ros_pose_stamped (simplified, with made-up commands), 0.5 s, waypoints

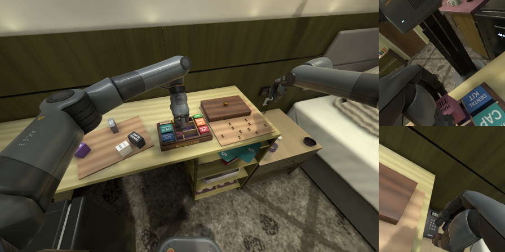R 729 -420 141, -1 1 -100, 100 0 -1, 13, tips 17 32 124, 25 62 125, 6 62 124, -13 40 66. L 552 56 120, -1 -1 -100, 96 29 -1, 34, tips 17 -19 124, 26 -69 124, 6 -69 125, -13 -42 57. Base. Camera 130 1 560, 69 1 -73, 2 -100 0
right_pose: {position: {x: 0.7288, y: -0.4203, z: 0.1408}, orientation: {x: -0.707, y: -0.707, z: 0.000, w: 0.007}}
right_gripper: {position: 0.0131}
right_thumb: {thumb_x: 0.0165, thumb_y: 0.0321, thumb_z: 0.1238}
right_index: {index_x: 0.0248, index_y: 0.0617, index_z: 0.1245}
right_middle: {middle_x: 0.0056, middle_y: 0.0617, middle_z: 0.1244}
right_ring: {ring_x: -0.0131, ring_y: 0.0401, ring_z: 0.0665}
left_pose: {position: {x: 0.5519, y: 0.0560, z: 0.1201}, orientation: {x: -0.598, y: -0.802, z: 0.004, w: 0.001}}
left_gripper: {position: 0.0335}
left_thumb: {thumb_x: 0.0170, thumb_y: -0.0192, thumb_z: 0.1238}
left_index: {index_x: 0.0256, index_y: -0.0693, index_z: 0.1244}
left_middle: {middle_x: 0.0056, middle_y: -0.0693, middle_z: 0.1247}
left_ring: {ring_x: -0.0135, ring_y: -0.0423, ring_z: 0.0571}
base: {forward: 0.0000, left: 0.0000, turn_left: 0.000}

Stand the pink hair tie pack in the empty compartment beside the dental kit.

right_pose: {position: {x: 0.7289, y: -0.4191, z: 0.1414}, orientation: {x: -0.707, y: -0.707, z: 0.000, w: 0.007}}
right_gripper: {position: 0.0130}
right_thumb: {thumb_x: 0.0167, thumb_y: 0.0330, thumb_z: 0.1228}
right_index: {index_x: 0.0247, index_y: 0.0617, index_z: 0.1245}
right_middle: {middle_x: 0.0056, middle_y: 0.0620, middle_z: 0.1244}
right_ring: {ring_x: -0.0133, ring_y: 0.0401, ring_z: 0.0666}
left_pose: {position: {x: 0.5475, y: 0.0549, z: 0.1045}, orientation: {x: -0.598, y: -0.802, z: 0.004, w: 0.001}}
left_gripper: {position: 0.0186}
left_thumb: {thumb_x: 0.0178, thumb_y: -0.0279, thumb_z: 0.1227}
left_index: {index_x: 0.0257, index_y: -0.0660, index_z: 0.1238}
left_middle: {middle_x: 0.0056, middle_y: -0.0653, middle_z: 0.1236}
left_ring: {ring_x: -0.0133, ring_y: -0.0415, ring_z: 0.0575}
base: {forward: 0.0000, left: 0.0000, turn_left: -0.001}
